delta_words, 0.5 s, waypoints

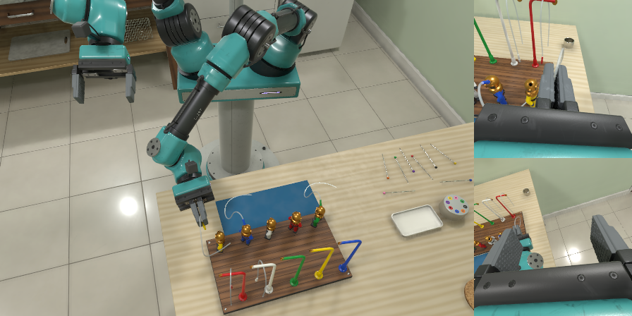R -276 518 561, 6 43 -90, -100 -4 -8, 94. L -80 793 413, 32 8 -94, -94 12 -31, 3. Camera 935, 1 79 61, 100 -1 0

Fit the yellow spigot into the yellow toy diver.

R right 0 L right 28 down 8 away 6 tipnear 4 tipright 3 close 3
